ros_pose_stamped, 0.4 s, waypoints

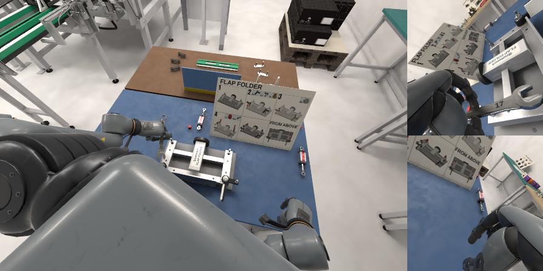R 322 -143 128, 0 -1 -100, 100 -8 0, 12, tips 17 27 124, 25 66 125, 6 44 74, -13 40 67. L 303 413 115, 23 4 -97, -75 64 -15, 4, tips 18 -30 107, 25 -58 109, 6 -44 67, -13 -42 59. Base. Head 36 58. Camera 106 41 744, 43 31 -85, 59 -81 0
right_pose: {position: {x: 0.3217, y: -0.1426, z: 0.1281}, orientation: {x: 0.734, y: 0.679, z: -0.002, w: 0.004}}
right_gripper: {position: 0.0118}
right_thumb: {thumb_x: 0.0168, thumb_y: 0.0267, thumb_z: 0.1235}
right_index: {index_x: 0.0252, index_y: 0.0662, index_z: 0.1251}
right_middle: {middle_x: 0.0056, middle_y: 0.0439, middle_z: 0.0745}
right_ring: {ring_x: -0.0131, ring_y: 0.0403, ring_z: 0.0666}
left_pose: {position: {x: 0.3033, y: 0.4133, z: 0.1151}, orientation: {x: -0.424, y: 0.898, z: -0.032, w: 0.115}}
left_gripper: {position: 0.0043}
left_thumb: {thumb_x: 0.0180, thumb_y: -0.0302, thumb_z: 0.1073}
left_index: {index_x: 0.0250, index_y: -0.0583, index_z: 0.1091}
left_middle: {middle_x: 0.0056, middle_y: -0.0437, middle_z: 0.0666}
left_ring: {ring_x: -0.0134, ring_y: -0.0416, ring_z: 0.0591}
base: {forward: 0.0000, left: 0.0000, turn_left: 0.000}
head: {pan: 0.626, tilt: 1.012}

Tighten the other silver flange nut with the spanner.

right_pose: {position: {x: 0.3217, y: -0.1430, z: 0.1281}, orientation: {x: 0.734, y: 0.679, z: -0.002, w: 0.004}}
right_thumb: {thumb_x: 0.0169, thumb_y: 0.0268, thumb_z: 0.1235}
right_index: {index_x: 0.0253, index_y: 0.0663, index_z: 0.1245}
right_middle: {middle_x: 0.0056, middle_y: 0.0438, middle_z: 0.0739}
right_ring: {ring_x: -0.0133, ring_y: 0.0399, ring_z: 0.0660}
left_pose: {position: {x: 0.3010, y: 0.3914, z: 0.1368}, orientation: {x: -0.375, y: 0.922, z: -0.051, w: 0.085}}
left_gripper: {position: 0.0000}
left_thumb: {thumb_x: 0.0186, thumb_y: -0.0336, thumb_z: 0.1059}
left_index: {index_x: 0.0244, index_y: -0.0534, index_z: 0.1062}
left_middle: {middle_x: 0.0056, middle_y: -0.0437, middle_z: 0.0667}
left_ring: {ring_x: -0.0136, ring_y: -0.0419, ring_z: 0.0587}
